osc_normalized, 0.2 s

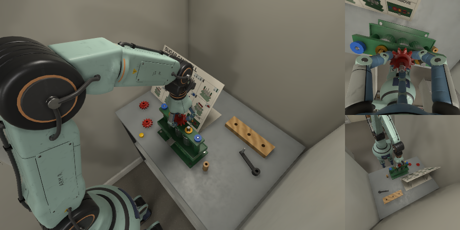R 439 75 1063, 1 1 -100, -29 -96 -1, 45, tips 0 -31 146, 26 15 146, -27 15 145. Base. Camera 193 -245 1659, 32 48 -82, 77 -63 -7

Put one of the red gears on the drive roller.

[0.000, 0.000, -0.032, 0.000, 0.000, 0.000, 0.57, 0.000, 0.000, 0.000, 0.000, 0.000, 0.000, 0.000, 0.000, 0.000, 0.000, 0.000, 0.000]
